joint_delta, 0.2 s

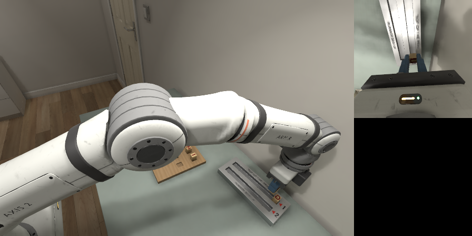R joints 15 60 52 0 67 70, 759 -187 921, 1 0 -100, 100 9 1, 19. Torso joints 511. Base. Camera 360 -267 1417, 39 65 -65, 87 -50 1

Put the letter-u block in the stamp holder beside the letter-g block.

R500509503500488500490 B500500500
